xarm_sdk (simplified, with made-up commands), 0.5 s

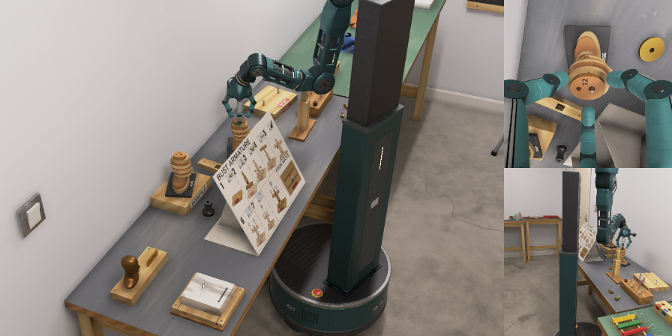R 286 274 147, 0 1 -100, -97 -25 0, 52, tips 0 -35 153, 29 17 152, -30 17 152. Base. Camera -1177 1752 1409, 56 -59 -58, -73 -69 0
arm.set_servo_cartesian([285.8, 273.8, 147.4, -179.8, 0.4, -75.2])
arm.set_gripper_position(300)
arm.move_thumb(0.0, -34.7, 152.5)
arm.move_index(29.4, 17.0, 152.4)
arm.move_middle(-29.9, 17.2, 152.4)
base.move(0.0, 0.0, 0.0)

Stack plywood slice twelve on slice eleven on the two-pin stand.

arm.set_servo_cartesian([288.7, 279.2, 228.8, -172.0, 8.4, -84.5])
arm.set_gripper_position(542)
arm.move_thumb(0.0, -54.8, 152.6)
arm.move_index(47.2, 27.3, 152.5)
arm.move_middle(-47.5, 27.1, 152.5)
